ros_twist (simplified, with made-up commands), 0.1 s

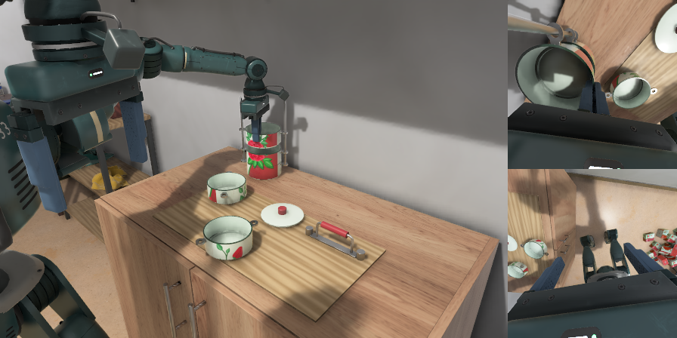R 352 17 383, 0 0 -100, 0 -100 0, 110. L 209 740 149, 0 1 -100, 4 -100 -1, 3. Base. Camera 656 -242 553, -38 82 -43, 91 41 -3

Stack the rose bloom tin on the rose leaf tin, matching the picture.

right_twist: {linear: {x: 0.000, y: 0.000, z: 0.000}, angular: {x: 0.00, y: 0.00, z: 0.00}}
right_gripper: {position: 0.110}
left_twist: {linear: {x: -0.002, y: 0.001, z: -0.069}, angular: {x: 0.00, y: 0.00, z: 0.00}}
left_gripper: {position: 0.000}
cmd_vel: {linear: {x: 0.000, y: 0.000}, angular: {z: 0.00}}
